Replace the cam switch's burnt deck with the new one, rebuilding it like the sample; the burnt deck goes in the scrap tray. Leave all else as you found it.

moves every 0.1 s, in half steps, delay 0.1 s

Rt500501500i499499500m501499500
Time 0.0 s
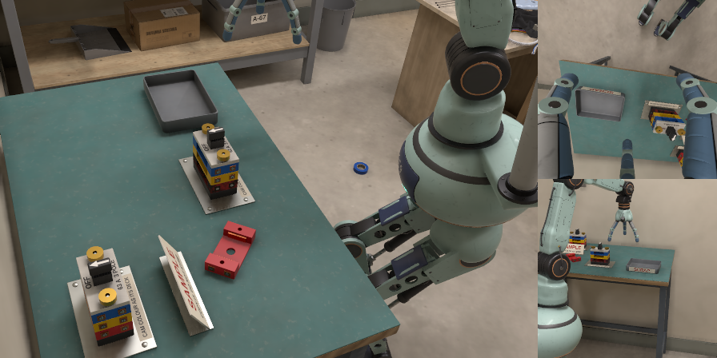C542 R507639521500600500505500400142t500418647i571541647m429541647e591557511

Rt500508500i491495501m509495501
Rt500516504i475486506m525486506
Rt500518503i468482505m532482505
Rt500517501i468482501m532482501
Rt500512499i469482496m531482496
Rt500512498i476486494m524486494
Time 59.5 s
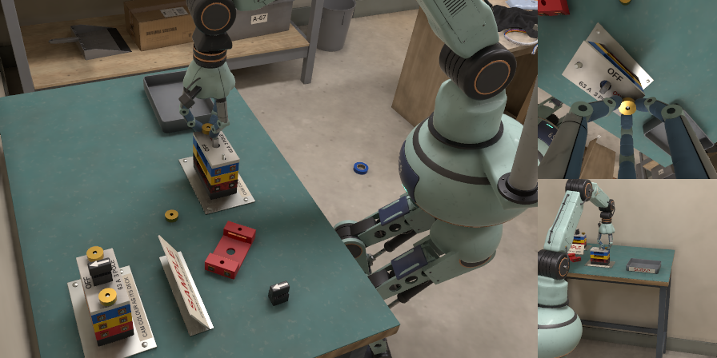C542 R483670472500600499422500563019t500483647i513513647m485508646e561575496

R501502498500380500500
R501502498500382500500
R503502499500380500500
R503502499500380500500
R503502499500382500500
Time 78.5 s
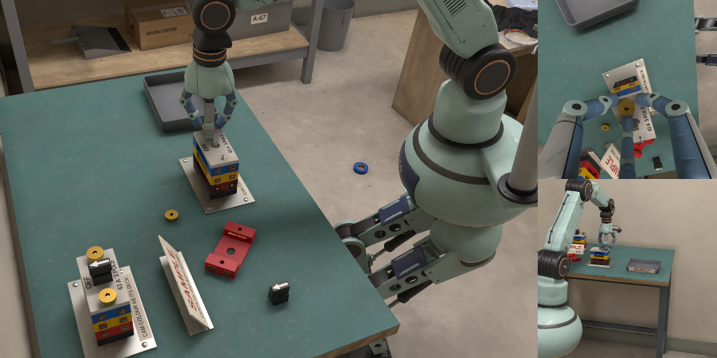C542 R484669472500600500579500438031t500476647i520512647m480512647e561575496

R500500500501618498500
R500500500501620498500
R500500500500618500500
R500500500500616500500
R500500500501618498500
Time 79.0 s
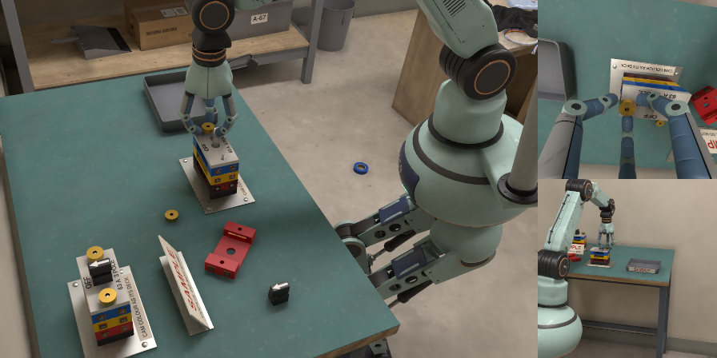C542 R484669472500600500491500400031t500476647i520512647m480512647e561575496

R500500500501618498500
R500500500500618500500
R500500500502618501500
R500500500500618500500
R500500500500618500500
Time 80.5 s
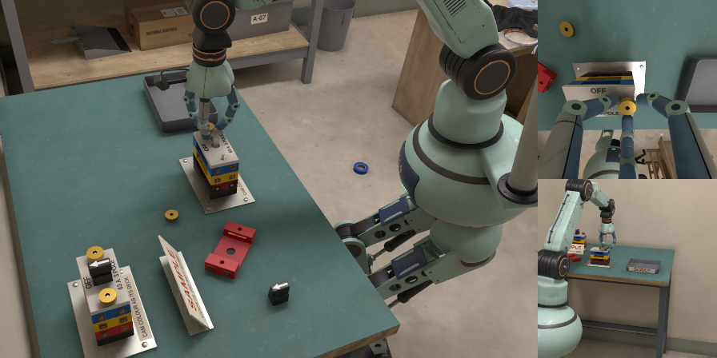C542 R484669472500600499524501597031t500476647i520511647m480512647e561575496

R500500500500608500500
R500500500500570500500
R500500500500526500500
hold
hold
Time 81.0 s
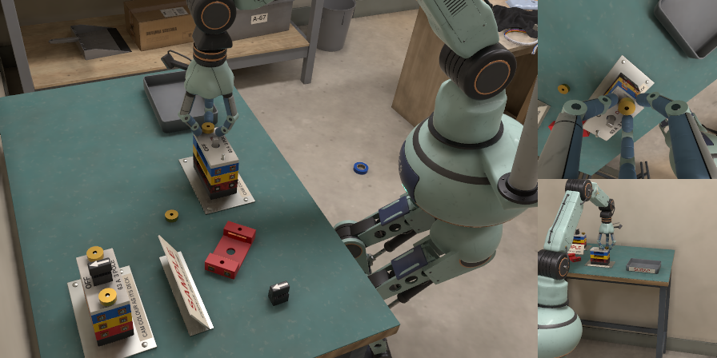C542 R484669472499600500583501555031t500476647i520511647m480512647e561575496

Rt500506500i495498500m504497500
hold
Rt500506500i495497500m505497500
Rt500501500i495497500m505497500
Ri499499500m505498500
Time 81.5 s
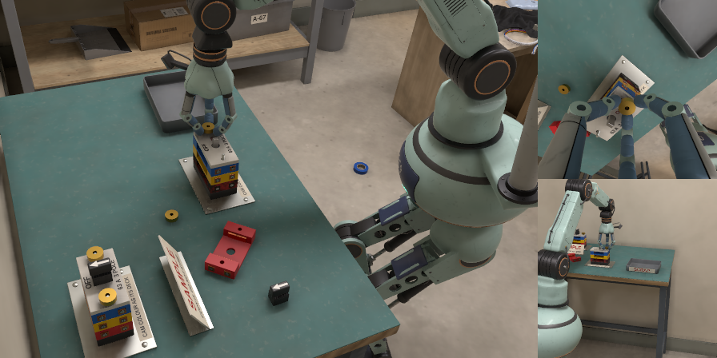C542 R483669472499600500583501556022t500481647i516510647m484509647e561575496

Rt500504498i497498498m503499498
Rt500508497i493495496m506497496
Rt500509496i491494495m507496495
R500500500500492500500t500508497
R500498500500450500500
R500498500500406500500
R500498500500386500500t500508497m508495497
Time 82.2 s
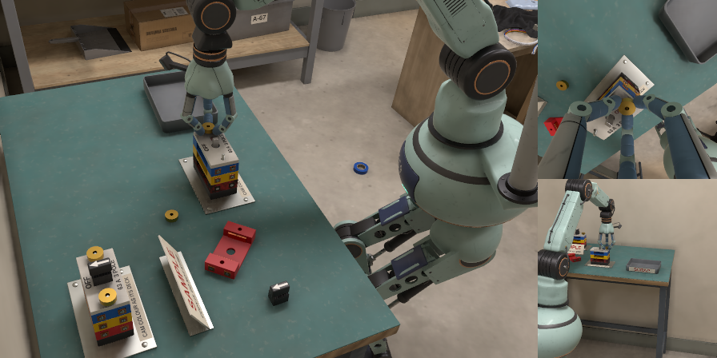C542 R483669472499600500574501568019t500482647i515509647m485509646e561575496

R500498500500382500500t500509496i491493495m509494496
R502500501500382500500t500510496i490492494m510494495
R502500501498382499500i489491494
R500498500498382499500
R500498500500384500500m510493495
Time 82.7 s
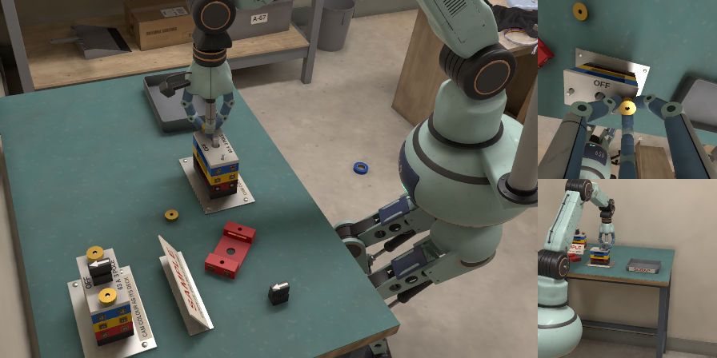C542 R483669472500600499475500597019t500482647i515510647m486509646e561575496

R503498499500382500500
R503498499500380500500
R502500501498382499500
R502498501498384499500
R503498499500382500500
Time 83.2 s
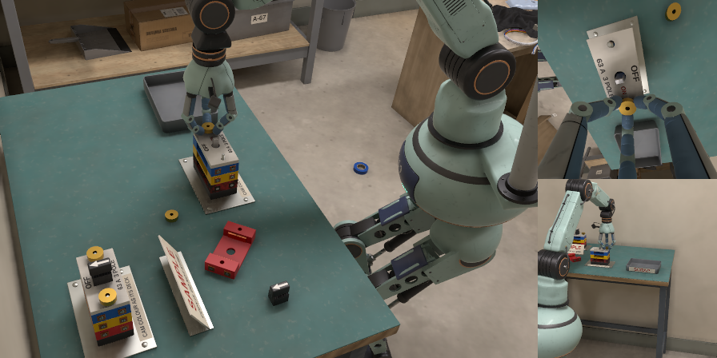C542 R483669472500600499403500523019t500483647i515510647m485509647e561575496

R503500499500382500500
R502498501500380500500
R502498501500382500500
R502500501500382500500
R502498501498382499500
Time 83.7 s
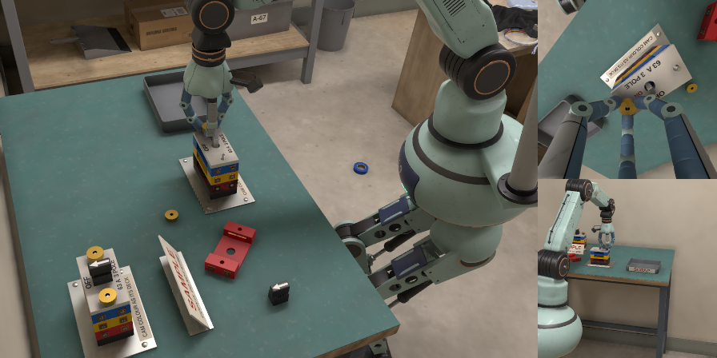C542 R483669472500600500444500417019t500483647i514510647m485509647e561576496

R502498501500380500500
R502500501500382500500i491490494m511493494
R502498501500382500500
R502498501500382500500
R502498501500382500500
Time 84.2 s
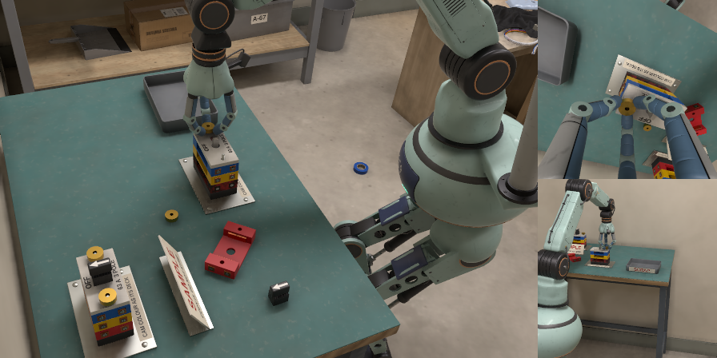C542 R483669472500600500539500408019t500483647i514510647m485508647e561576496

R502498501500382500500
R502500501500382500500
R502498501500390500500
R502498501500432500500
R500498500500474500500
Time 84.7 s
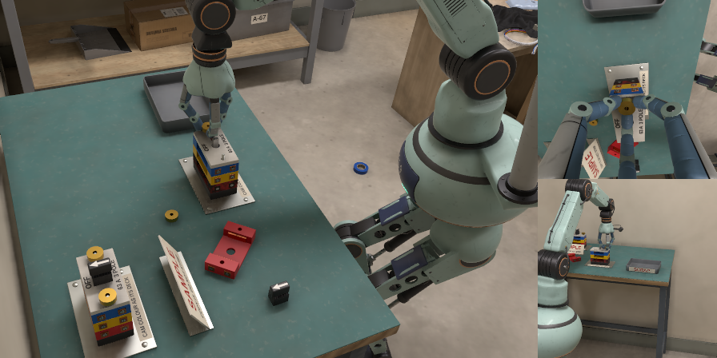C542 R484669472500600500599500490019t500482647i515509647m485508646e561575496

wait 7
Rt500505498i495495498m505497498
Rt500499500i499500500m501500500
Rt500498500i502501500m498501500
Rt500496500i503502500m496502500
Rt500495499i505502499m495503499
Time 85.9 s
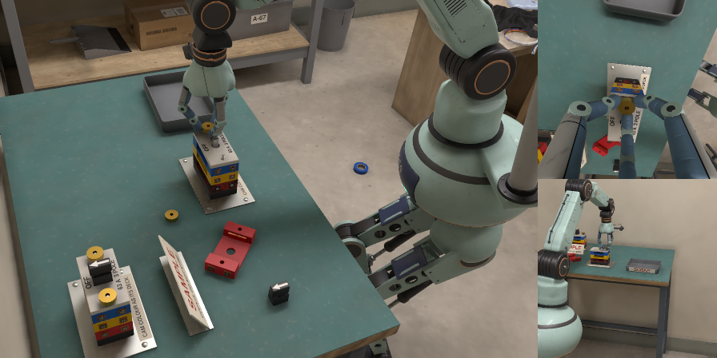C542 R484669472500600500600500501022t500480648i516510647m484509647e561575496

hold
Rt500499500
hold
R502500501500526500500
R500500500500574500500
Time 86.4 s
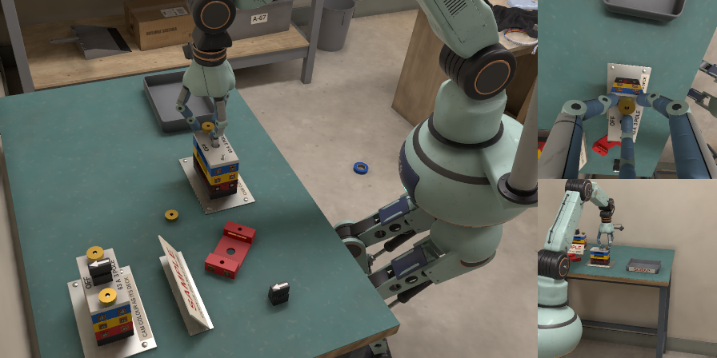C542 R484668472500600500600500501032t500476647i521512646m479512646e561575496

R500498500500606500500
R500500500500618500500
R500500500500620500500
R500500500500618500500
R499500502501618498500
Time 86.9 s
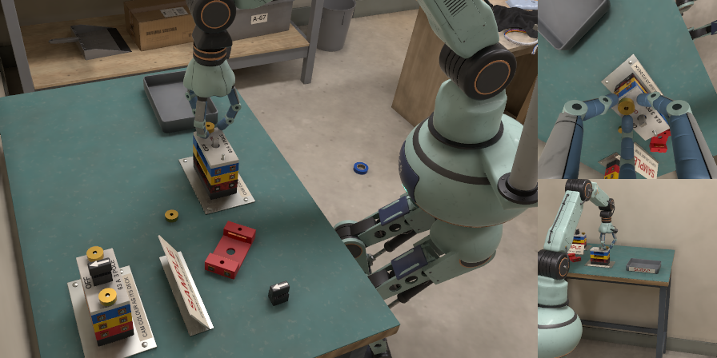C542 R484668472500600500563500422032t500476647i521512646m479512646e561575496

R499500502501618498500
R500500500500620500500
R500500500500618500500
R500500500500616500500
R500500500500616500500
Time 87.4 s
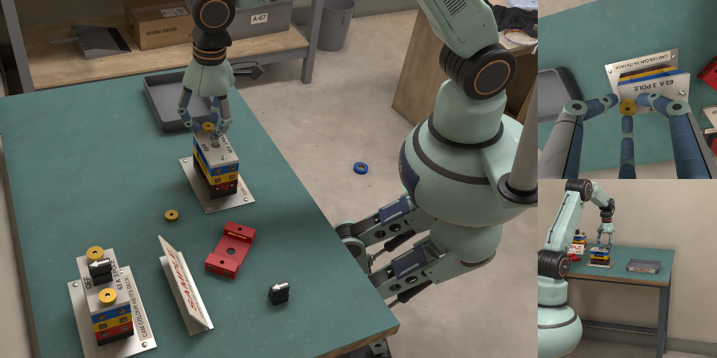C542 R484668472500600500449500414032t500476647i521512646m479512646e561575496

R500500500501618498500
R500500500501618498500
R500500500500620500500
R500500500500620500500
R500500500500618500500
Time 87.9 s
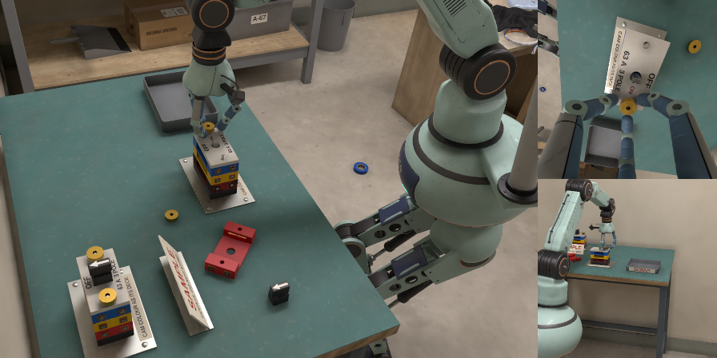C542 R484668472500600499400500496032t500476647i521512646m479512646e561575496

R500500500500618500500
R500500500500618500500
R500500500501618498500
R500500500501594498500
R500500500502546501500
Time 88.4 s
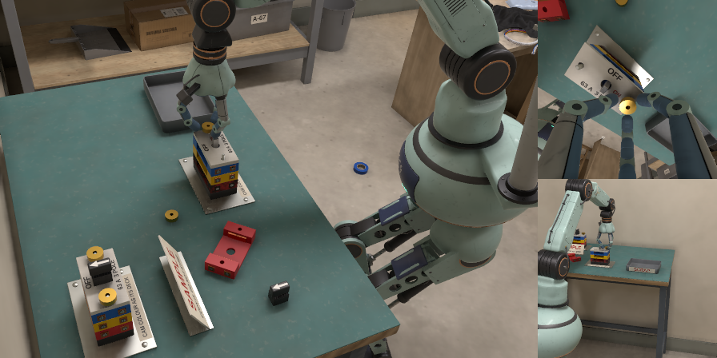C542 R484668472500600499451501587032t500476647i521512646m479512646e561575496

hold
R501500498500500500500
R500500500
Rt500506499i496498500m503498500
hold
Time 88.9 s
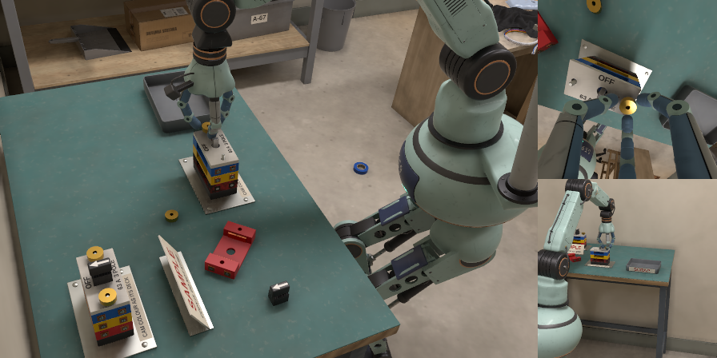C542 R484668472500600499470500595031t500477647i521512646m479512646e561575496

Rt500506499i496498500m503498500
Rt500499500i496498500m504498500
Rt500499500i500499500
Ri501500500m504498501
Rm504498501
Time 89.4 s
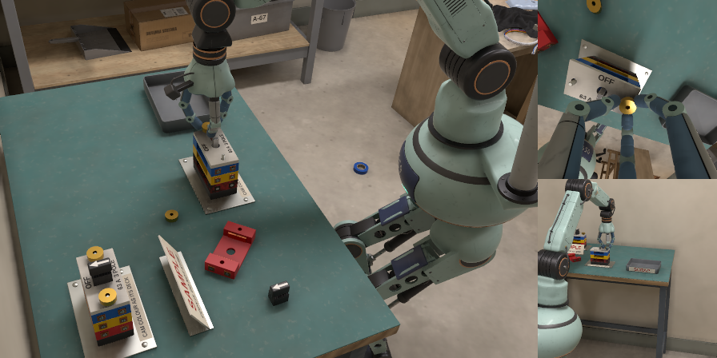C542 R484668472500600499470501595023t500480647i517510647m484509646e561575496

Rm504498500
Rt500503499i496498498m503498498
Rt500506498i492496497m506497496
R500500500500474500500t500504499i494497498m505497497
R500500500500428500500t500504498i494497498m506497497
R500500500500394500500t500505498i493496497m507496496
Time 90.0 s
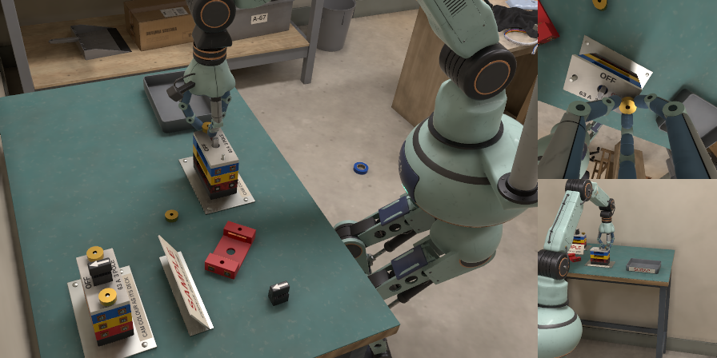C542 R484668472500600500456500590020t500481646i516510646m486507647e561575496

R499500497500382500500i493494496m509497495
R501498498498380499500t500506497i492492495m510497495
R501498498498382499500i491491495m512497494
R501498498498382499500t500506497m513496494
R501498498499382502500
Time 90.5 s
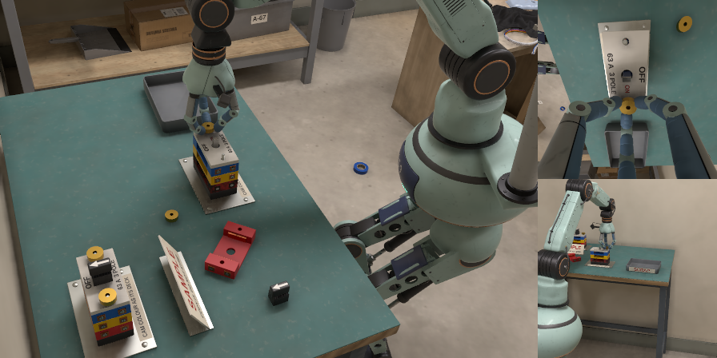C542 R483668473501600499400501492019t500483645i515511646m485507646e561575496

R501498498499382502500m512497495
R504498497500380500500i491491495
R504498497500382500500m513497494
R503498499500382500500
R503498499500382500500
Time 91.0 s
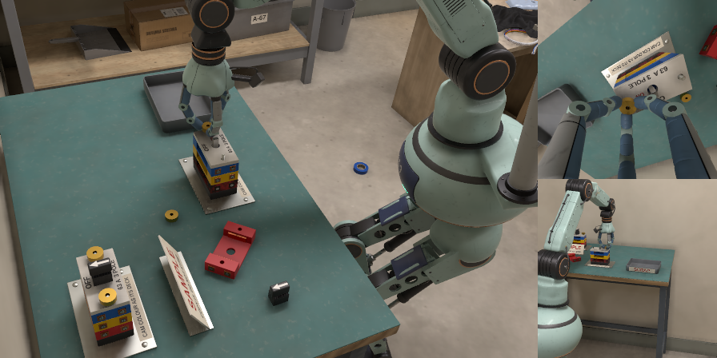C542 R483668472500600500451500413019t500483645i515510646m485507646e561575496

R504498500501380498500
R504498500501382498500
R504498500500380500500i492491495m513498495
R504500500500380500500
R504500502500380500500
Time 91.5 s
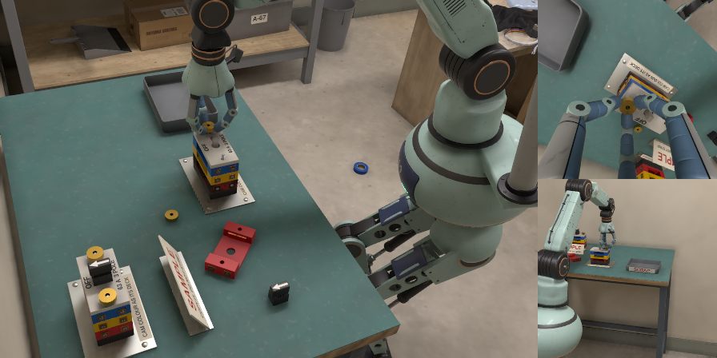C542 R483668472500600500556500417019t500482646i516509646m486507646e561575496

R504498502500384500500
R503498504500384500500
R503500504500408500500
R503500504500456500500t499507497i490493495
hold
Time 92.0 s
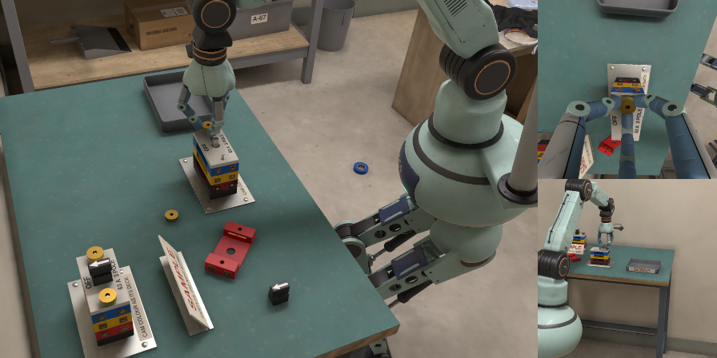C542 R484668472499600500600501498019t500482646i517508646m487507646e561575496

hold
R500488504
R500478504
R503474504500508500500t499507497i488494494m511498495
R505478503500518500500t499506498i489495495m508499497
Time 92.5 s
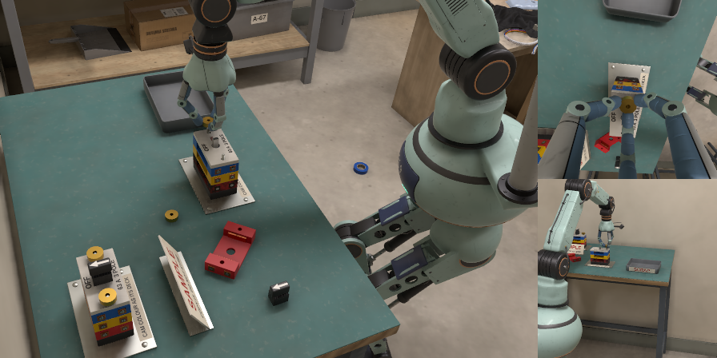C542 R484665472499600500600501499019t500482646i518508647m488508646e562574496

R513486504501540498500t499504499i491496496m506499498
R520496510501564498500
R525498512500582500500i490495495m507499497
R530500512500590500500t499506498i489494495m508498496
R530500512501596498500t499507497i488493494m509497495
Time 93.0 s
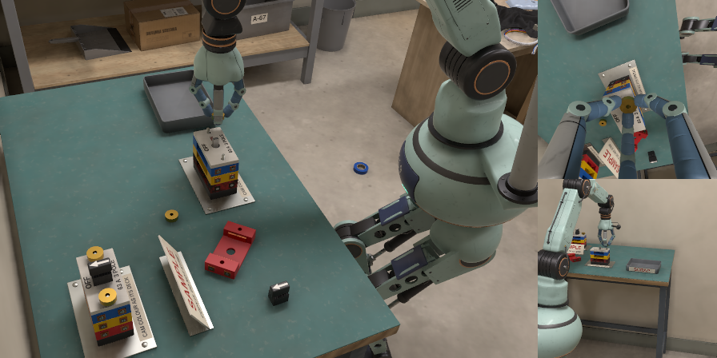C542 R488663474500600500586500448019t500482646i517509647m487508646e566571497

R529500514501598498500i487493493m510497495
R529498514503596499500
R532500513503598499500
R532500513500598500500
R530500512500596500500
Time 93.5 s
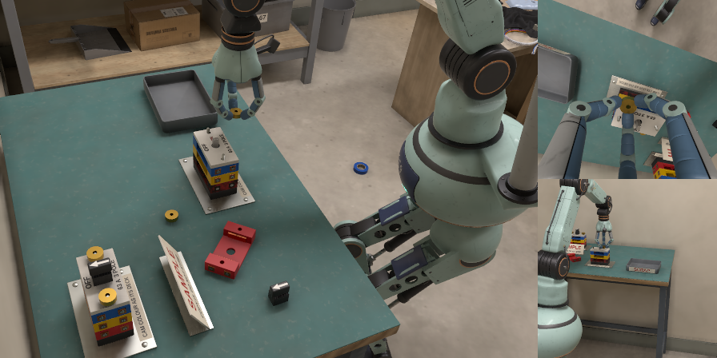C542 R497663478500600500512500401019t500483646i517509646m487508646e572567500

R530498512500596500500
R530500512501596498500
R529504514501596498500
R527510513500592500500
R524536509500576500500
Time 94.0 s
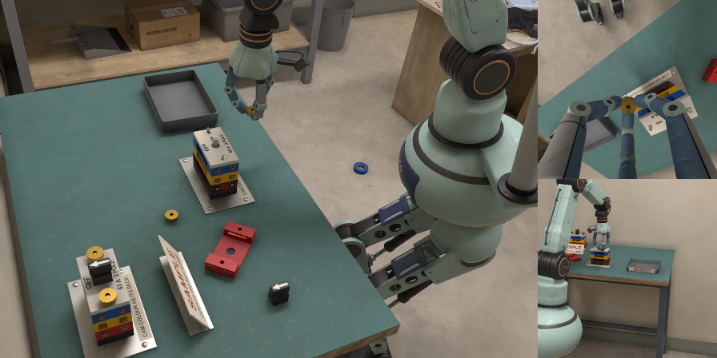C542 R505663481500600500430500429019t500483646i517509646m487508646e579563502

R521566508501558498500
R511588505501534498500
R504598502500514500500
R502588501
R500570500i487494493m509497496
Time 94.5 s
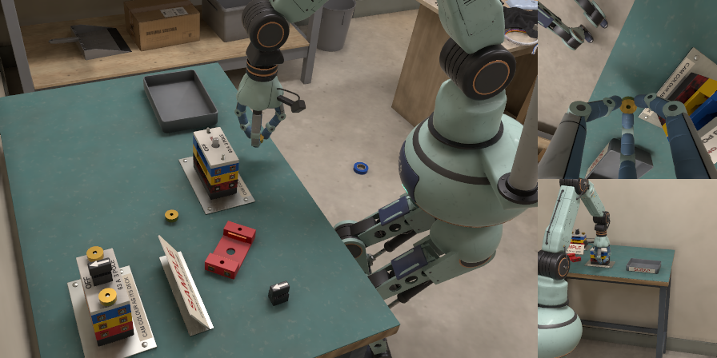C542 R508686483501600500409501459019t500483646i517509646m487508646e571567500

R500546500
R500528500
R500512500t500505498i489494495m508499497
Rt500504498i491495496m506499497
Rm507499497
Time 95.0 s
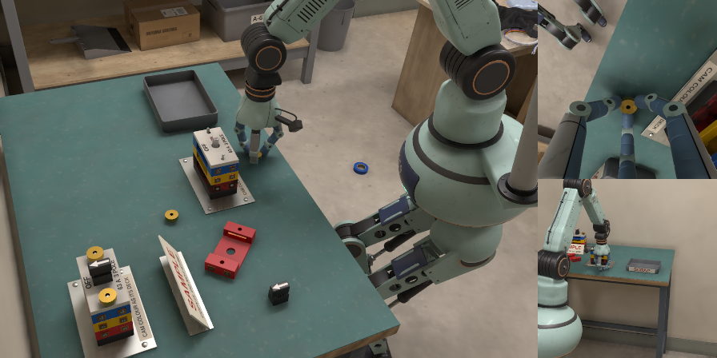C542 R508693483501600500409501459019t500483646i516510646m487508646e567570499

hold
Rt500503499i493496497m505499498
Rt500501500i497499499m502500499
Rt500499500i501501500m499501500
Rt500497500i503501500m497502500
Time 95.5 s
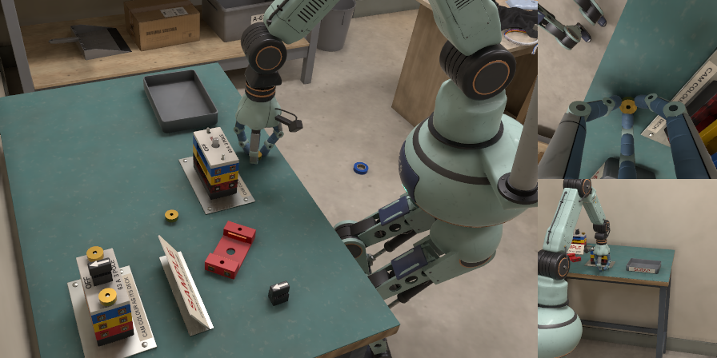C542 R508693483501600500409501459021t500482646i517511646m486508646e567570500

Rt500495500i504502500m496503500
Rt500484500i514508500m484509500
Rt500473500i523513500m475514500
Rt500466500i530517500m469518500
Rt500464500i533518500m467519500
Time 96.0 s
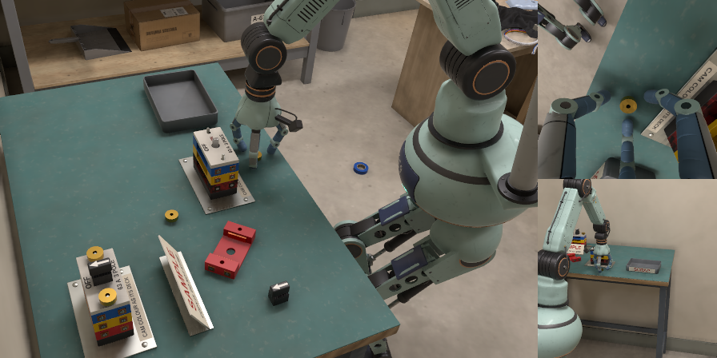C542 R508693483501600500409501459064t500459647i535521647m467520647e567570500

Rt500471500i527515499m472516499
Rt500482500i516509499m482510499
hold
hold
hold
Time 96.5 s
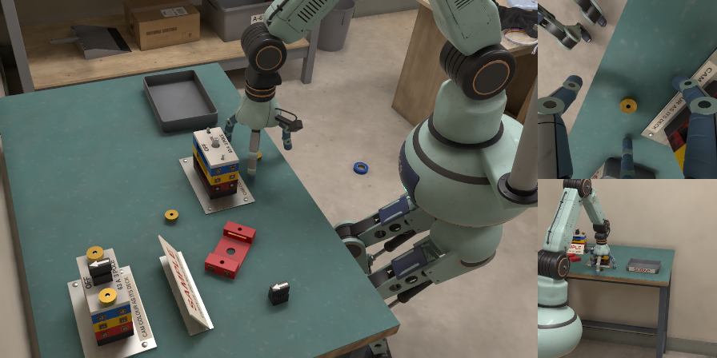C542 R508693483501600500409501459137t500423647i566538647m434538647e567570500

hold
hold
R500498500
R500486500
R500472500
R500454500
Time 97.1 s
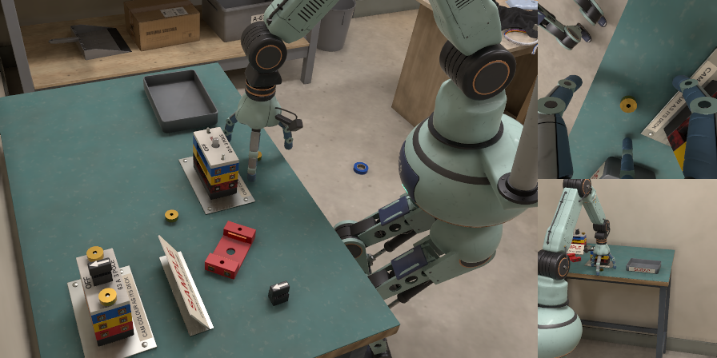C542 R508692483501600500409501459138t500423647i566538647m433539647e568569500

R500436500
R498418499
R495408496
R485420480
R470438461500500500500
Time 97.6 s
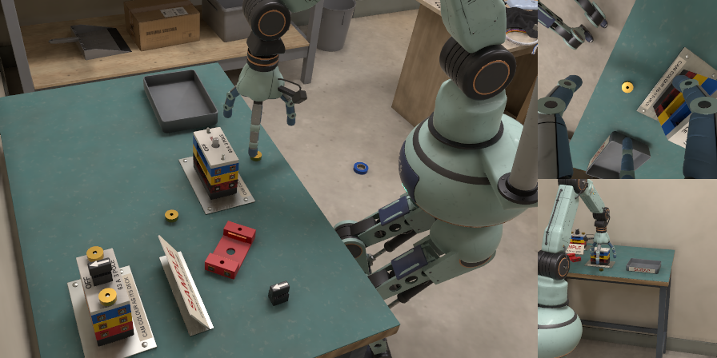C542 R508673482500600500409500459138t500423647i566538647m433539647e577563502

R455466441
R449490431499500502500
R456500443
R472502462
R486500482
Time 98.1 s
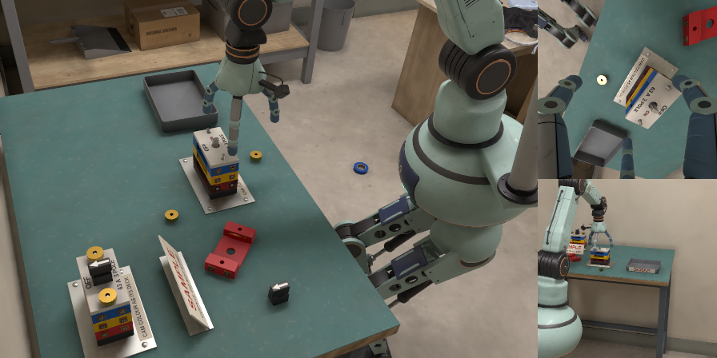C542 R497665468500600500409500459138t500423647i566538647m433539647e572567497

hold
hold
hold
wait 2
R500502500
hold
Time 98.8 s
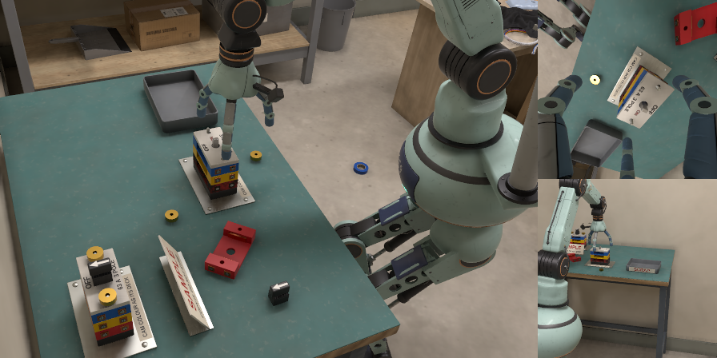C542 R495665466500600499409499459138t500423647i566538647m433539647e570569496

R500502500
hold
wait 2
R500510500
R500522500
R499540502
